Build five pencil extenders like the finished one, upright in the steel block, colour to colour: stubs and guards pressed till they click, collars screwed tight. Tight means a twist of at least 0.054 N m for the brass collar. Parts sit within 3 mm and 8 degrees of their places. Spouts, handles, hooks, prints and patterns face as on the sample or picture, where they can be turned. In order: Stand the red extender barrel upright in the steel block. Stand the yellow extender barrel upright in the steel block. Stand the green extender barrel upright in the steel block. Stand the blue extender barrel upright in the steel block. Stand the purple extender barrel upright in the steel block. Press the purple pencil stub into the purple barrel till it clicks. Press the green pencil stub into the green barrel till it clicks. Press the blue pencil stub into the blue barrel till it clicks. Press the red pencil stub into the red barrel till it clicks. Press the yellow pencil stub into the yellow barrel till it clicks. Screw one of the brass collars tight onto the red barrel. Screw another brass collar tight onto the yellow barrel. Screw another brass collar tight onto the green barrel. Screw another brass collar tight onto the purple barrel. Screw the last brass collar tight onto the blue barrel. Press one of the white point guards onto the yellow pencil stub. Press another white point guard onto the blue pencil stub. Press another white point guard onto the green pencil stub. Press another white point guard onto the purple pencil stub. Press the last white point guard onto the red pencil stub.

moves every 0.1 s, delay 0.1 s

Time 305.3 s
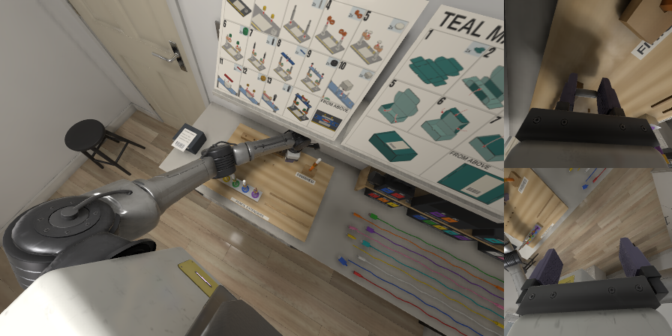C570 R589558213500600500550500413094e619550147 L547691334500600501478501402034e472631305 E537569

L484510465499533501500
L490512478499521500500
L496514491500509500500
L499514498
L501509500
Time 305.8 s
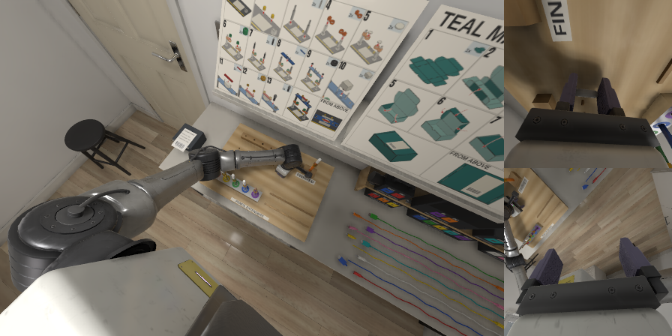C570 R589558213500600500550500413094e619550147 L540696318499600500434500425034e461636304 E537569

L501504501
L500502501
hold
hold
hold
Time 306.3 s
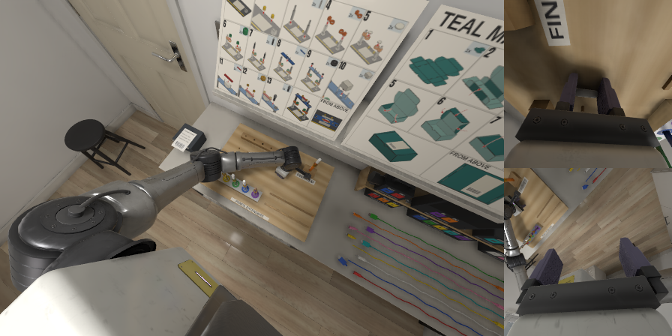C570 R589558213500600500550500413094e619550147 L540699318500600501434500425034e461637303 E537569

L500500500500500500510
L500500500500500500509
hold
hold
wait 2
L500495500
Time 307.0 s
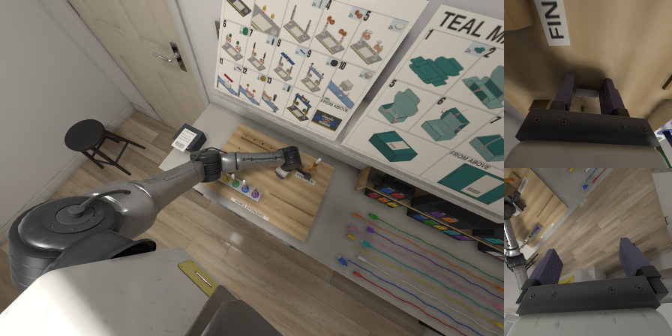C570 R589558213500600500550500413094e619550147 L540699318499600501434500425043e461637303 E537569

L500487500
L500484501500507500500
L500489501500519500500
L499493500500532500500
L498494500499542500500
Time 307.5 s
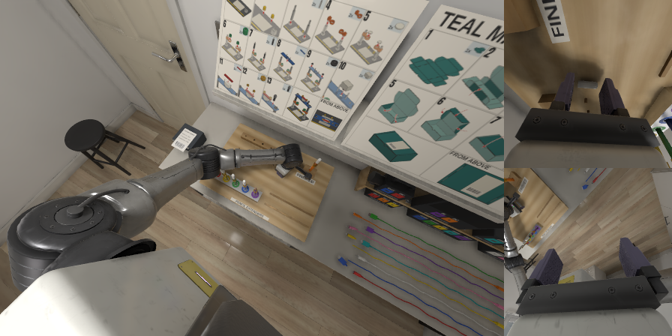C570 R589558213500600500550500413094e619550147 L540694319500600501425500434043e460635306 E537569

L498493503500547500483
L498493503500549500500
L497493502500549500500
L497494503500549500500
L497495503500544500500
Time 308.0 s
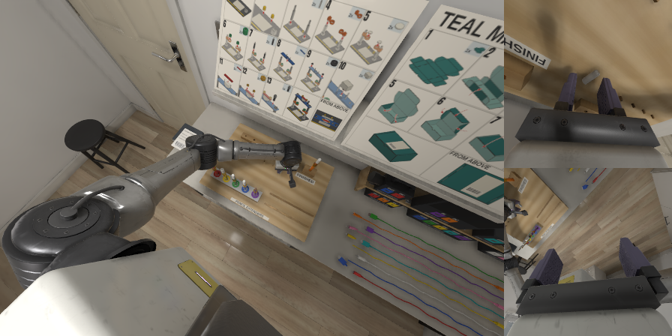C570 R589558213500600500550500413094e619550147 L539690319500600501401500515032e459628313 E537569

L497498503500537500500
L498505501500525500500
L499514500500511500500
L500514500
L500507500
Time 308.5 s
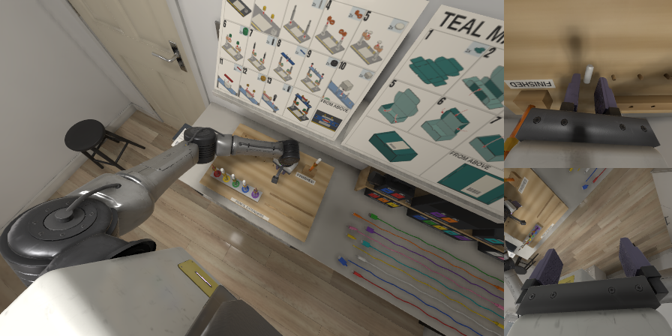C570 R589558213500600500550500413094e619550147 L538692320501600501425500566026e458625316 E537569

hold
hold
L500500499
hold
L500501500
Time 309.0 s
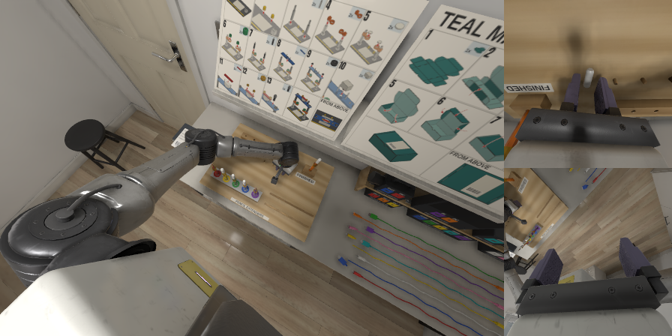C570 R589558213500600500550500413094e619550147 L538694320501600501425500566026e459625315 E537569

L499505501499501501500
L499510500499502501500
L500512500
L500512500
L500508501
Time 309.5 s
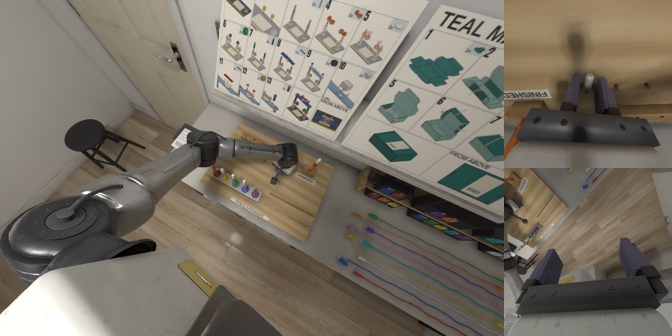C570 R589558213500600500550500413094e619550147 L537698320500600500426500567026e460626314 E537569

hold
hold
L500500500500500500474
hold
hold
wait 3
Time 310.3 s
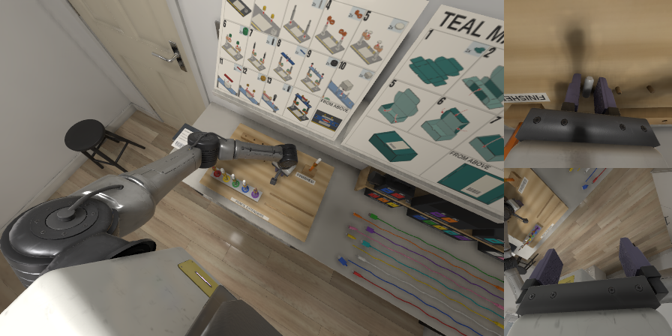C570 R589558213500600500550500413094e619550147 L537699321500600500426500567020e460627313 E537569

hold
hold
hold
hold
L500494500
L500487500501498499500
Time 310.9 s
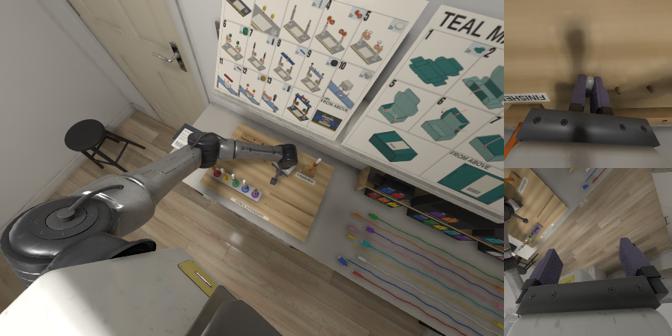C570 R589558213500600500550500413094e619550147 L537699321500600500426500567011e460627313 E537569

L500483501504490497500
L500481501507480495500
L499477499510471491500
L498471498512464487500
L495470495511462484500
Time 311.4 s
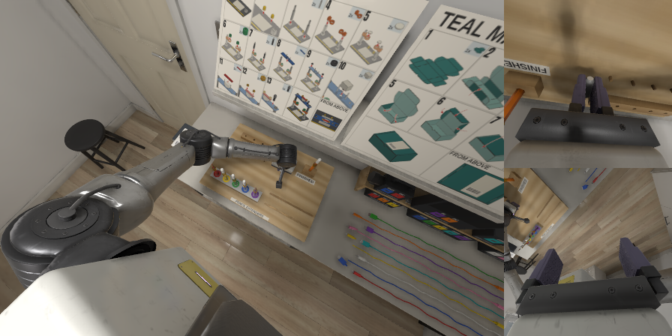C570 R589558213500600500550500413094e619550147 L537688321508599514408503538011e454627316 E537569

L494470493511461482500
L492471491509462479500
L491472489508463476500
L489474487507464475500
L488475485506466473500
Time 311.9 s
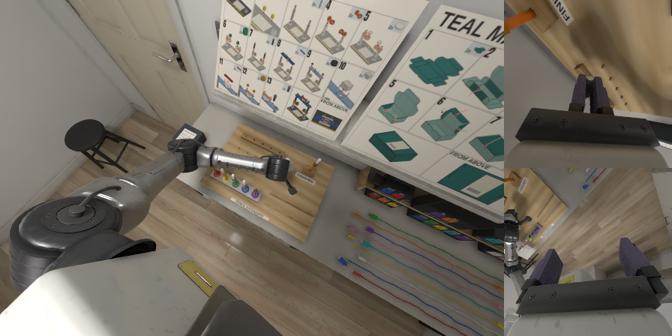C570 R589558213500600500550500413094e619550147 L533671316525587543412539473011e442633311 E537569

L487476484505467470500
L485477483503469468500
L484478482502471466500
L484480482502473465500
L484481481501475463500
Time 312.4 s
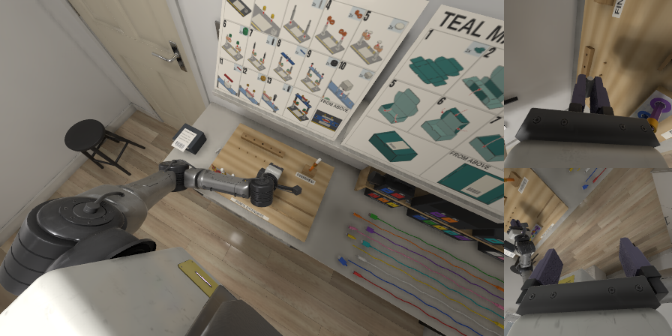C570 R589558213500600500550500413094e619550147 L525658307538564566475576440011e431645296 E537569

L483481480500477461500
L481482479499480460500
L480484479498483459500
L478486480498486458500e469505464
L477489482498488458500e467500468
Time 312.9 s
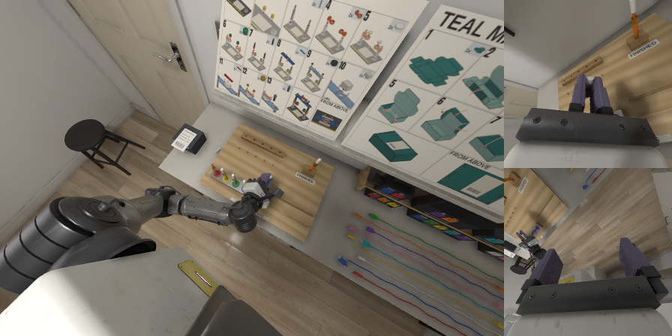C570 R589558213500600500550500413094e619550147 L515648296546534582554562444011e418654274 E537569

L478499486498491458500e467496473
L481509490497494459500e470495480
L488515495498497466500
L495515498498499475500
L500515500499500486500
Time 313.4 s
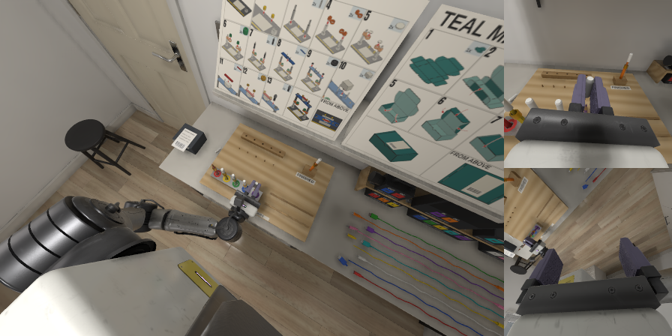C570 R589558213500600500550500413094e619550147 L506651291549503587587507451011e403653262 E537569

L500514500
L500510500
L500505500499500500500
L500502500
hold
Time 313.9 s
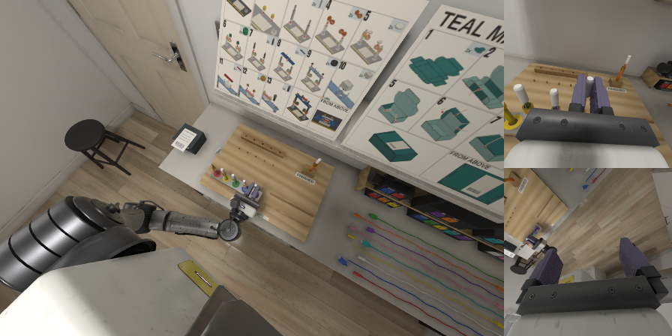C570 R589558213500600500550500413094e619550147 L506656291549500587587500451011e402653260 E537569

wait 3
L501501500
L501503500
L500505500
L500506500
L500506500
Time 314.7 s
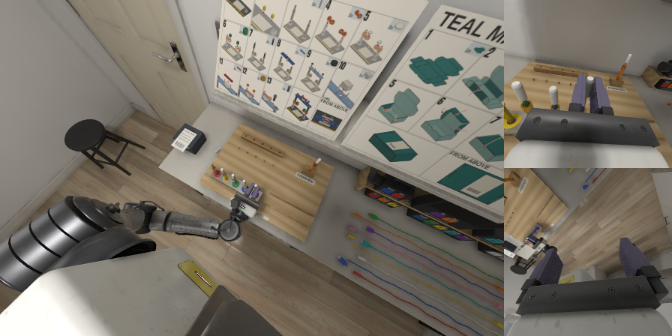C570 R589558213500600500550500413094e619550147 L506657291549500587587500451011e402653260 E537569

L500505500
L500504500
hold
hold
hold
L500504500
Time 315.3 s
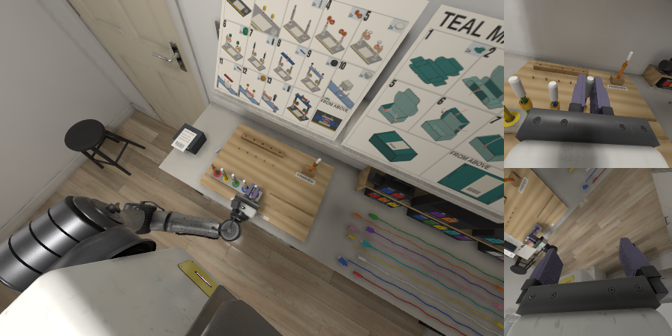C570 R589558213500600500550500413094e619550147 L506659291549500587587500451011e402653260 E537569

L500509500
L500512500
L500511500
L500510500
L500508500
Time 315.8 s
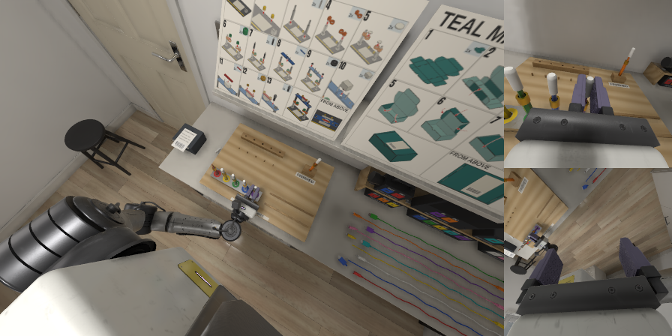C570 R589558213500600500550500413094e619550147 L506664291549500587587500451011e403653260 E537569

L499510499
L499512499
L499512498
L498509498
L498505498
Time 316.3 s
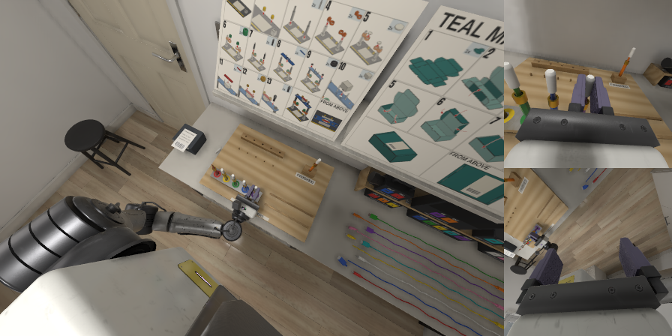C569 R589558213500600500550500413094e619550147 L506665291549497587587499451012e403654259 E537569

L498502498e499499503
L499500499
L500498499
L500498499
hold
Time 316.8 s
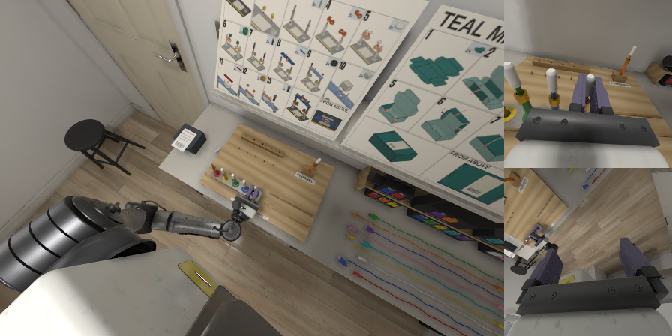C570 R589558213500600500550500413094e619550147 L506665291549499587587500451011e403653260 E537569

hold
L499500500500500500511
hold
hold
L500500499
hold
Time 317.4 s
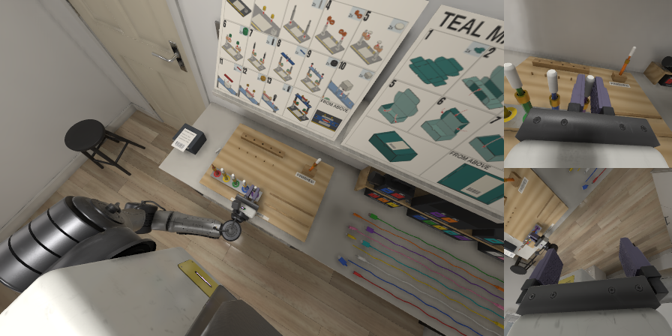C570 R589558213500600500550500413094e619550147 L506665291549499587587500451018e403653260 E537569

hold
L500496500
L500489500
L500481501
L500473501
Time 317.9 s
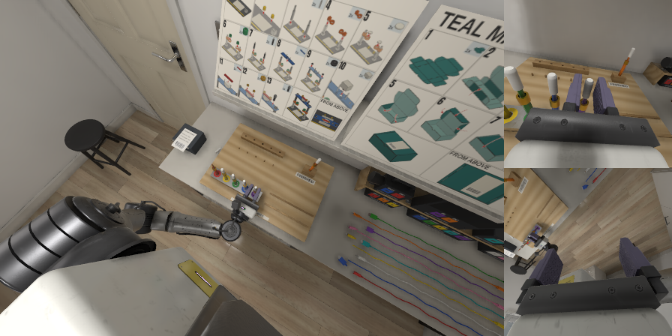C570 R589558213500600500550500413094e619550147 L506662291549500587587500451022e403653260 E537569

L495470506496500504500
L485472516489500509500e486491513
L473481528483500514497e478484526
L464492538480501517500e471475537
L460503541479502518500e466466544
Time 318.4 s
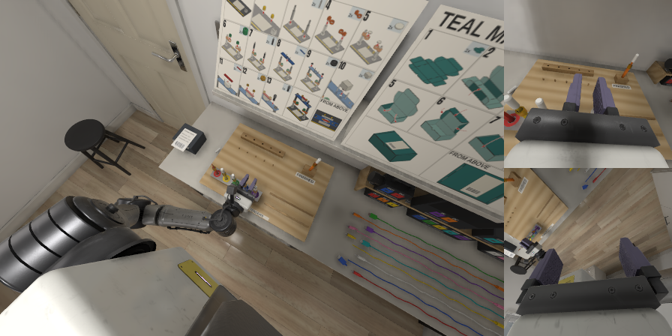C570 R589558213500600500550500413094e619550147 L499649298547519586587503451022e396649266 E537569

L459513541478502518500e466457547
L460521540477502517500e468451546
L461527538477503517500e472449542
L463532535477503517500e479451536
L464536533477503517500
